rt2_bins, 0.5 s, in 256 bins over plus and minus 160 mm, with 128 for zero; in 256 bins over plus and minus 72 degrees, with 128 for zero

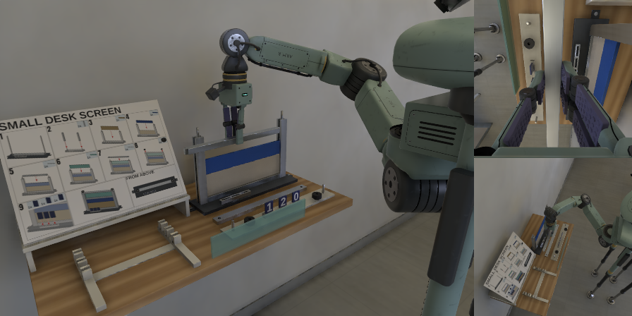R 675 118 1049, 0 1 -100, 100 1 0, 19. Base. Camera -51 633 1310, 77 -54 -34, -59 -81 -3

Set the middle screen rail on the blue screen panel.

0 169 54 151 128 128 128 254 128 128 128
